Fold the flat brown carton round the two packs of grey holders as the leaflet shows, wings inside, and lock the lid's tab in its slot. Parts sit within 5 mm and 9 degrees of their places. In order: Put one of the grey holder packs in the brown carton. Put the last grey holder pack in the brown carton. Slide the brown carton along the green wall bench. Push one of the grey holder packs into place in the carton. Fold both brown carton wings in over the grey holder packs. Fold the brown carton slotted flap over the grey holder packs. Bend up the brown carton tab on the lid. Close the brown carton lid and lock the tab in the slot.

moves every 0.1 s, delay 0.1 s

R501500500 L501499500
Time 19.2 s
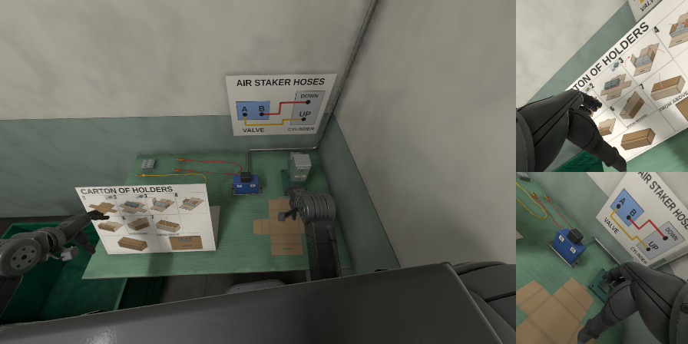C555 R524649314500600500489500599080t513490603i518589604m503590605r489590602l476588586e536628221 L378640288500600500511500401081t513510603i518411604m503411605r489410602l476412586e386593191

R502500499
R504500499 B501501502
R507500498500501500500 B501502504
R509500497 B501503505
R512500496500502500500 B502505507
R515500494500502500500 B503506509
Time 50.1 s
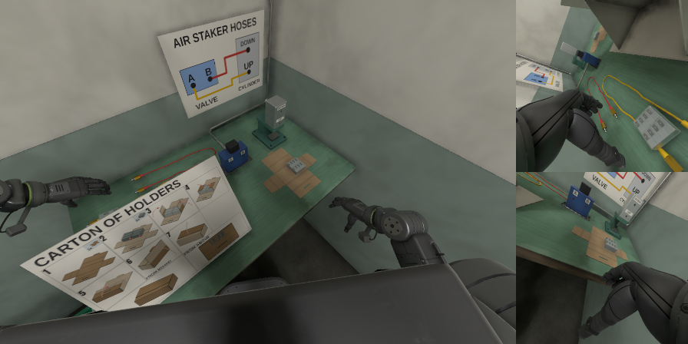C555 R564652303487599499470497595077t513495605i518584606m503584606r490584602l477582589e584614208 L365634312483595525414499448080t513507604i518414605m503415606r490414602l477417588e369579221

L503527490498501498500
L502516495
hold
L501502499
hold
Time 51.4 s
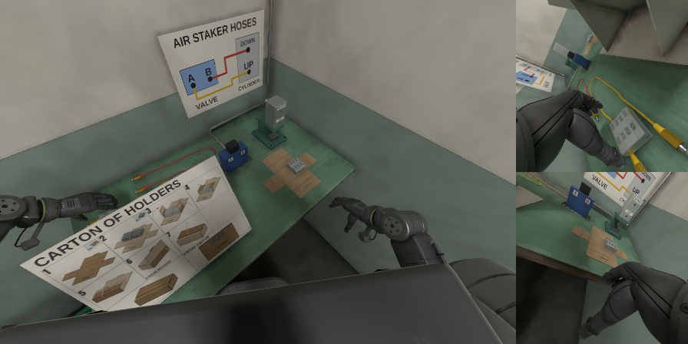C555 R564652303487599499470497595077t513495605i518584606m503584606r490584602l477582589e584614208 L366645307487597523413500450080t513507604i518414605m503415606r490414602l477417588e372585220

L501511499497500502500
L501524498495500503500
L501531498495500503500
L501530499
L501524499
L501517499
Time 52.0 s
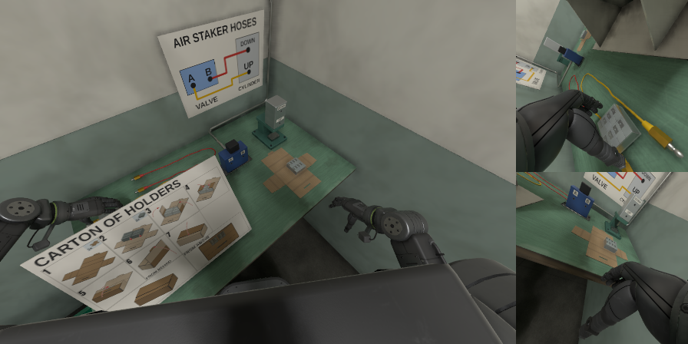C555 R564652303487599499470497595077t513495605i518584606m503584606r490584602l477582589e584614208 L365654307485597518413496450080t513507604i518414605m503415606r490414602l477416588e373589223

L501510499
hold
hold
Lt500496500i500501500m500502500r500503500l500503502
Lt500490501i500506500m500508500r500508500l500508503
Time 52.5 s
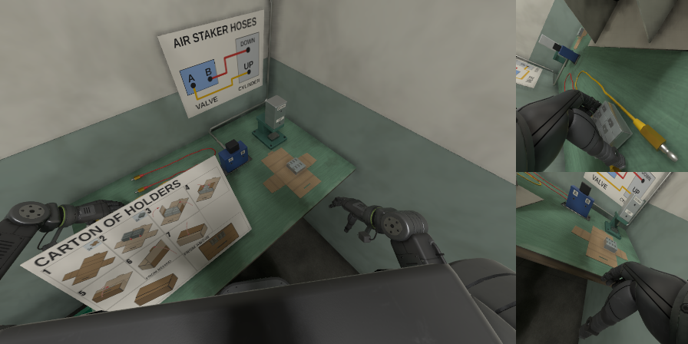C555 R564652303487599499470497595077t513495605i518584606m503584606r490584602l477582589e584614208 L366659307484597518413495450080t513507604i518414605m503415606r490414602l477416588e375592224

Lt500487500i500510500m500511500r500512500l500511503
Lt500489500i500510500m500511500r500512500l500509502
Lt500491500i500510500m500510500r500506500l500506501
Lt500494500i500501500m500501500r500501500l500499500
Lt500481499i500504500m500502499r500501500
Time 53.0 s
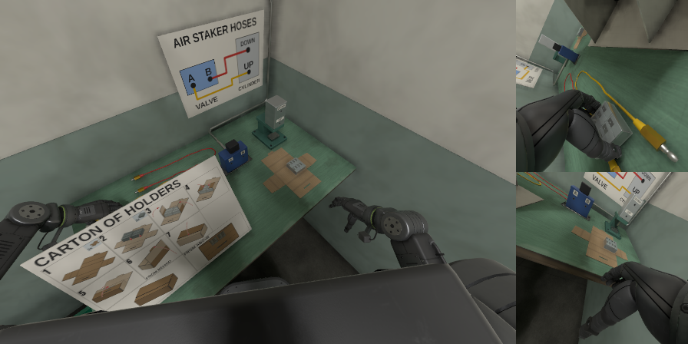C555 R564652303487599499470497595077t513495605i518584606m503584606r490584602l477582589e584614208 L366659307484597518413495450059t513497605i518426606m503426606r490426602l477429592e375592224

Lt501469496i500510500m500504499r500503500
Lt501468495i499514500m501508499
Lt500469494i499517499m501511499l500501500
Ll500502500
Li500517499
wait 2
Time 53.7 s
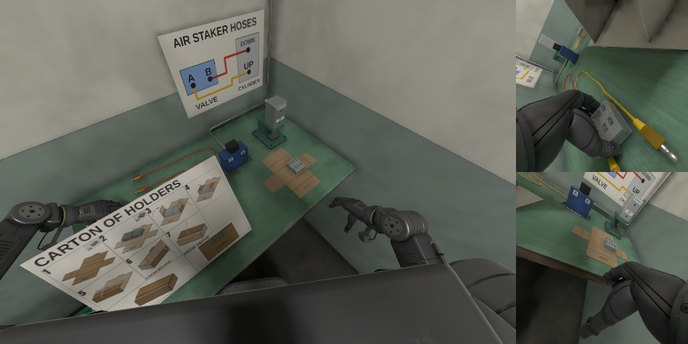C555 R564652303487599499470497595077t513495605i518584606m503584606r490584602l477582589e584614208 L366659307484597518413495450056t514494605i517425605m503425605r489425602l477429592e375592224

R480500504500493498500 L501486501
R458500508501486496500 L502472503501500501500
R441500509501480495500 L504455508502499501500
R436500507502478494500 L505444513504499501500e486469495
R435499501502478494500 L507437518505499501500
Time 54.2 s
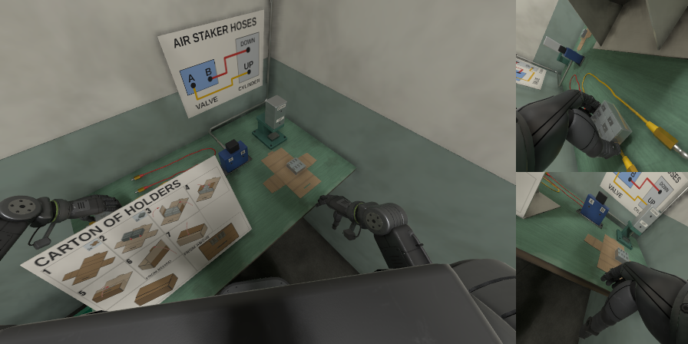C555 R551652305492600497455499590077t513495605i518584606m503584606r490584602l477582589e584616213 L366649308483597519414495450056t514494605i518425605m503425605r489425602l477429592e373588223

R437498496503479495500e485515524 L508436521506499501500
R443496490503481496500e488511520 L509436523507499501500
R451495487503483497500e498505519 L509437525507499501500
R468497489502488498500e504501515 L509437527507499501500t499469494r501505500
R484498493 L509437528508499502500
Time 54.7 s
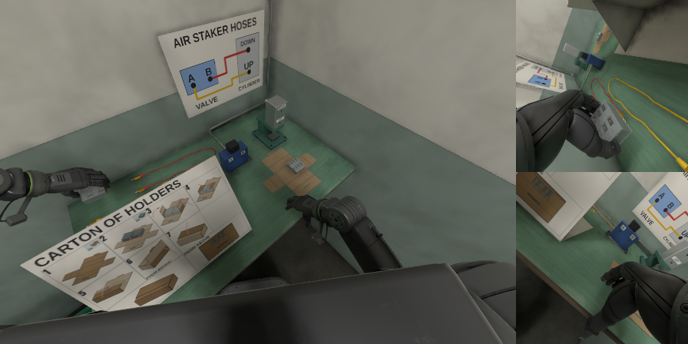C555 R528651303500600500433500574077t513495605i518584606m503584606r490584602l477582589e581621224 L369624318481594527415498448056t514494605i518425605m503425605r490425602l477429592e368576223

L509438529508499502500
L509439529508498502500
L509440530508498502500
L509442529508498502500
L508447527508498502500
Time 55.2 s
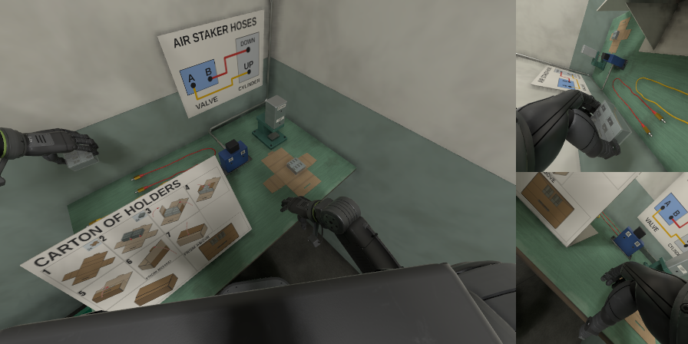C555 R525651302500600500430500571077t513495605i518584606m503584606r490584602l477582589e582621226 L372599331478591536416501446056t513494605i518425605m503425605r490425602l477429592e367572231

L508454524507499502500
L506468516505499501500
hold
hold
hold
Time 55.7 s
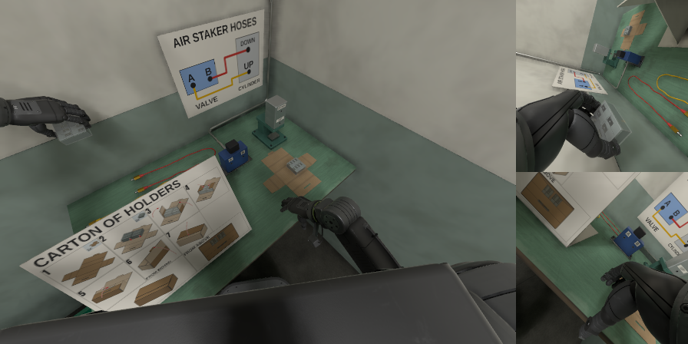C555 R525651302500600500430500571077t513495605i518584606m503584606r490584602l477582589e582621225 L374584338476588542417503445056t513494605i518425605m503425605r490425602l477429592e369573241

hold
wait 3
R501500498
hold
hold
R501499499
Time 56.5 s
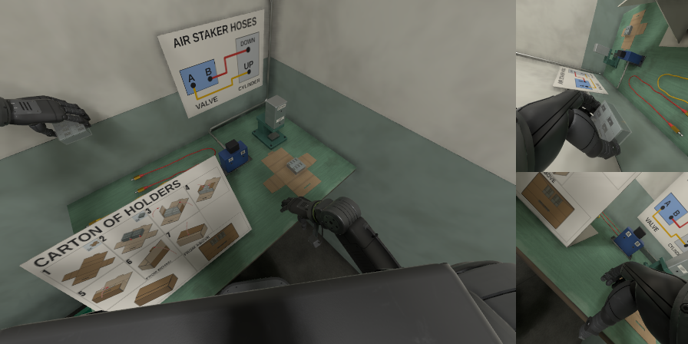C555 R525651302500600500430500571077t513495605i518584606m503584606r490584602l477582589e582621225 L374584339476587542417504445056t513494605i518425605m503425605r490425602l477429592e369573241

hold
hold
B500497501
B499490504
B499479507
L505497499 B498467511
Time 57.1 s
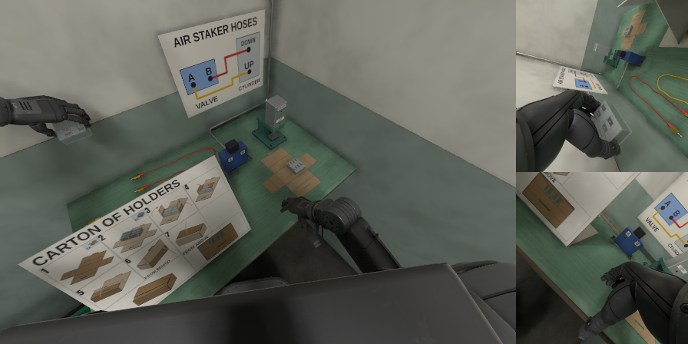C555 R526651302501600500430500572077t513495605i518584606m503584606r490584602l477582589e582621225 L375585339476588542417504445056t513494605i518425605m503425605r490425602l477429592e369573242

B497457515
B497449518
B497442520
B497437522
B497435523
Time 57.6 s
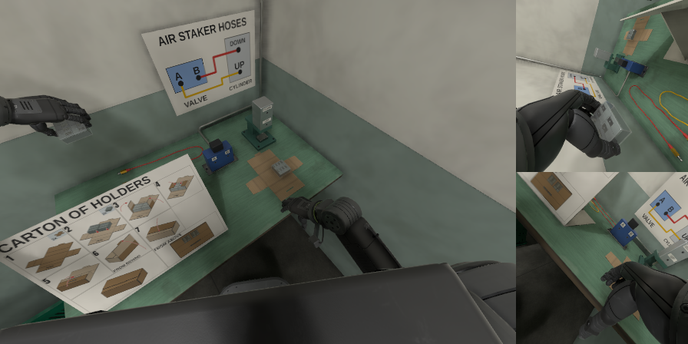C555 R525651302500600500430500572077t513495605i518584606m503584606r490584602l477582589e579621224 L375584339476587542417504445056t513494605i518425605m503425605r490425602l477429592e366573243

B497435523
B497436522
B497439521
B497445519
B497452516
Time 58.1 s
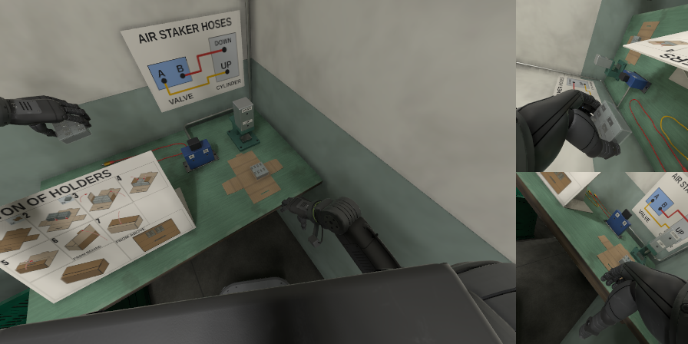C555 R525651302500600500430500571077t513495605i518584606m503584606r490584602l477582589e578621225 L374584339476587542417504445056t513494605i518425605m503425605r490425602l477429592e365573242

B497461513
B498471510
B499482506
hold
hold
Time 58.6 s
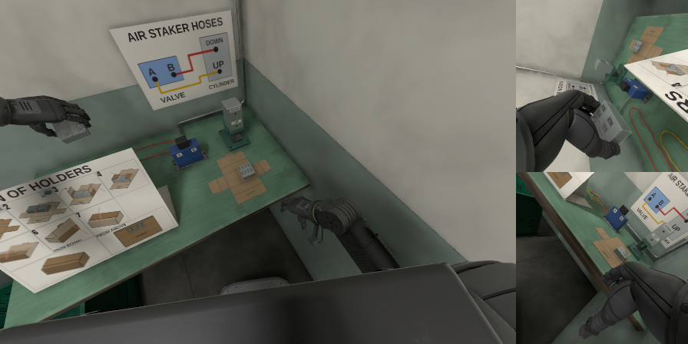C555 R524651302500600500430500571077t513495605i518584606m503584606r490584602l477582589e580621225 L374584339475587542417503445056t513494605i518425605m503425605r490425602l477429592e367573241

hold
hold
hold
hold
hold
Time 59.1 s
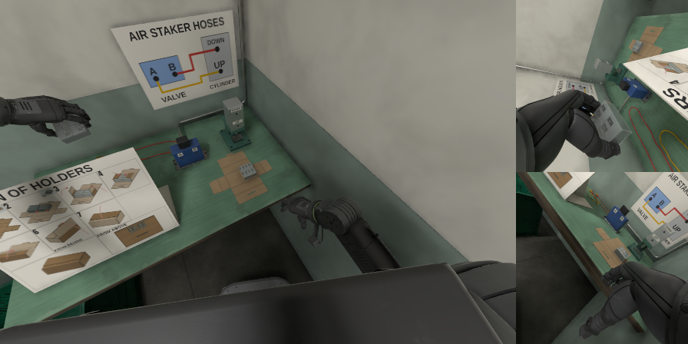C555 R525651302500600500430500571077t513495605i518584606m503584606r490584602l477582589e582621225 L375584339476587542417504445056t513494605i518425605m503425605r490425602l477429592e369573241

hold
L503499501500499500500
L520501512500493500500
L539503524499487500500
L554505534499482501500e513511536
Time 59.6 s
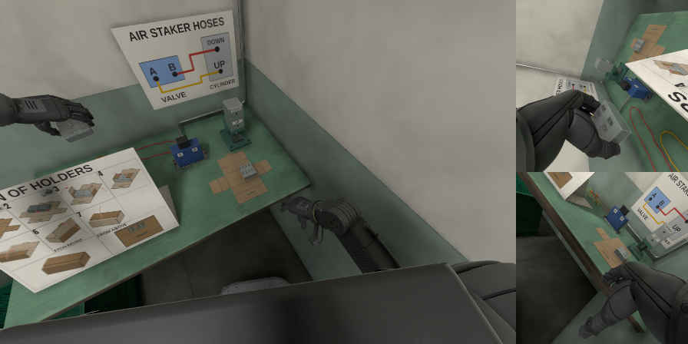C555 R525651302500600500430500571077t513495605i518584606m503584606r490584602l477582589e582621225 L377585341474588541419504441056t513494605i518425605m503425605r490425602l477429592e369574243

L560505537499480501500e517510543
L563507537500478500500e519506545
L564508535500478500500e521500547
L565510533500477499500e523495548
L565512530500477499500e527491550
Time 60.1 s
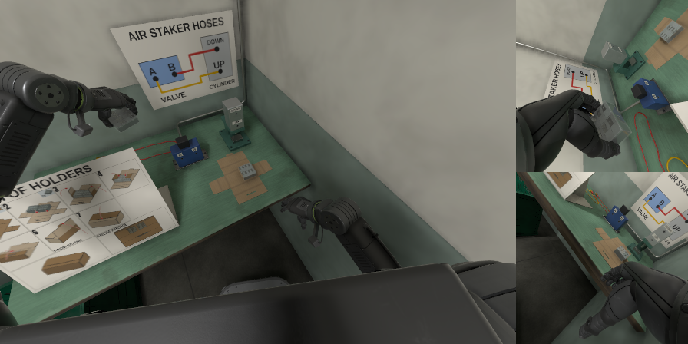C555 R525651302500600500430500572077t513495605i518584606m503584606r490584602l477582589e582621225 L401589355463589529440501420056t513494605i518425605m504425605r490425602l477429592e376577259

L565516528500476498500e530489549
L564519524499476498500e533485548
L562523519499475497500e536484546
L561526514499475496500t501469494i500516499m499511499r500505500e538481543
L558530508499476495500e537473539
